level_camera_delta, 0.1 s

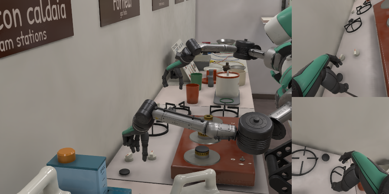R 119 455 1652, 0 100 0, -78 0 62, 71, tips 15 3 124, 24 90 125, 6 90 125, -10 41 66, -21 39 59. L -39 563 1143, 1 100 1, 43 1 -90, 61, tips 15 -9 124, 24 -85 126, 6 -85 125, -10 -41 65, -21 -40 58. Base. Camera 644, -1 29 96, 100 3 0

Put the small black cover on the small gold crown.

R500500500500500500500t500500500i500501500m500500500r500500500l500500500 L453520502500490501501t500500500i500500500m500500500r500501501l500501501
